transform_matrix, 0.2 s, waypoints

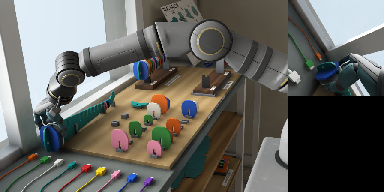R 669 158 57, 0 -24 -97, 100 0 1, 34, tips 13 6 105, 13 69 105, 5 37 53. Base. Camera 52 847 457, 42 -84 -34, -90 -43 -6
matrix: 0.006 1.000 0.005 0.669 0.971 -0.005 -0.240 0.158 -0.240 0.006 -0.971 0.057; gripper: 0.034; thumb: 0.013 0.006 0.105; index: 0.013 0.069 0.105; middle: 0.005 0.037 0.053
base: 0.000 0.000 0.000

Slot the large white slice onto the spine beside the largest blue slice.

matrix: 0.006 1.000 0.005 0.668 0.971 -0.005 -0.239 0.162 -0.239 0.006 -0.971 0.058; gripper: 0.019; thumb: 0.014 0.027 0.102; index: 0.015 0.051 0.102
